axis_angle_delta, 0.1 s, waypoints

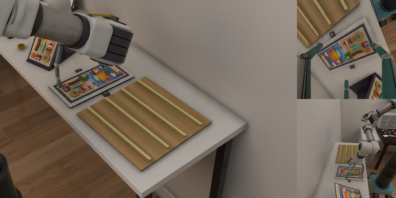R 435 176 59, 23 1 -97, -54 83 -12, 175, tips 0 -96 200, 83 48 199, -83 48 200. Base. Camera -70 -912 925, 45 62 -65, 81 -59 0

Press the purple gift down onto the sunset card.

position: 1.4 0.5 0.4; rotation: 0.58 0.41 -0.70 0.6; index: 0.0 0.0 0.0; middle: 0.0 0.0 0.0
base: 0.0 0.0 0.0
